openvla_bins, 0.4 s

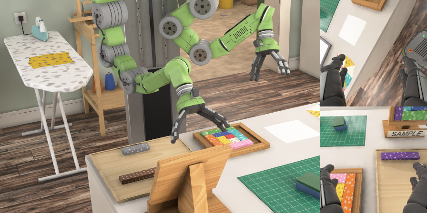R 136 96 1731, 30 89 -34, -93 19 -32, 126, tips 18 -93 134, 18 92 134, -18 93 134, -18 -93 134. L 442 -126 2114, 7 99 -10, -71 12 69, 126, tips 18 74 147, 18 -74 147, -18 -74 147, -18 74 147. Base. Camera 857, -6 -92 -39

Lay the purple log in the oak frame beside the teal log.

99 162 73 136 126 129 255 128 128 128 128 128 128 128 128 128 128 128 128 128 128 128 128 128 128 255 128 128 128 128 128 128 128 128 128 128 128 128 128 128 128
